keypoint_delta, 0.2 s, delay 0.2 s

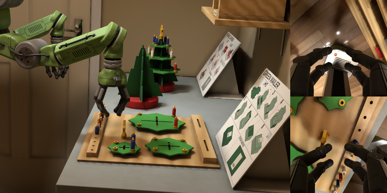R -86 476 1549, 2 100 1, -95 2 -31, 24, tips 18 -20 147, 18 20 147, -18 20 146, -18 -20 147. L -386 514 2202, -1 100 0, 79 0 -61, 26, tips 18 21 146, 18 -21 147, -18 -21 147, -18 21 147. Base. Camera 578, 1 26 97, 100 -6 0

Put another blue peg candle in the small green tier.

R466515464498500507496499490t500500500i500500500m500501500r500499500 L500500500504500497496500502t500499500i500500500m500500500r500500500 B500500500
